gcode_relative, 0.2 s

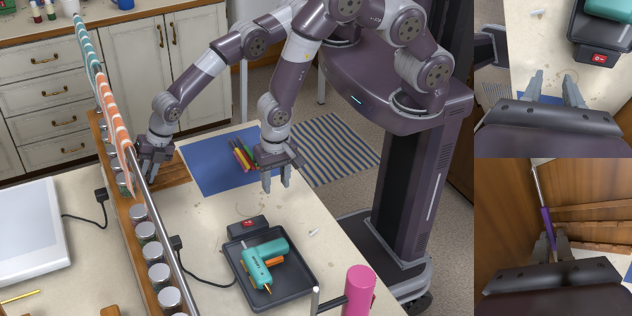R 712 -64 831, 41 0 -91, -91 -2 -41, 18. L 429 173 899, -1 0 -100, 100 2 -1, 40. Base. Camera 823 1033 1780, -25 -72 -64, -93 36 -4

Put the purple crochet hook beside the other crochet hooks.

T1 G91 G1 X0.3 Y0.0 Z-2.0
